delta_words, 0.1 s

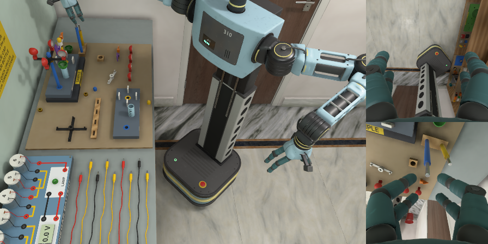R -432 897 1295, 23 97 8, -33 0 94, 30, tips 19 -23 131, 19 23 131, -19 23 131, -19 -23 131. L 441 900 533, 0 100 0, -100 0 -10, 112, tips 19 66 131, 19 -66 131, -19 -66 131, -19 66 131. Base. Camera 1139, 7 79 61, 100 -8 0

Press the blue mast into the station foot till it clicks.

R right 2 down 51 away 1 cw 1 open 1t500500500i500500500m500500500r500500500 L right 0 B500500500
